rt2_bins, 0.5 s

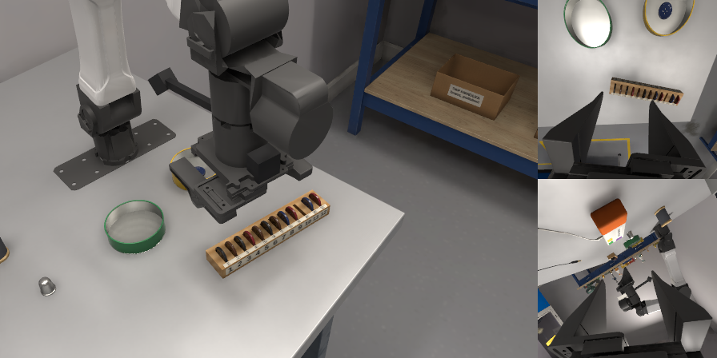R 285 -73 98, -13 94 -33, -94 -1 35, 75. L 330 306 113, -1 0 -100, 11 99 0, 75. Camera 677 36 550, -50 51 -70, 70 71 2

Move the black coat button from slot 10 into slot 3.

0 128 128 128 128 128 128 0 124 128 132 128 129 128 0
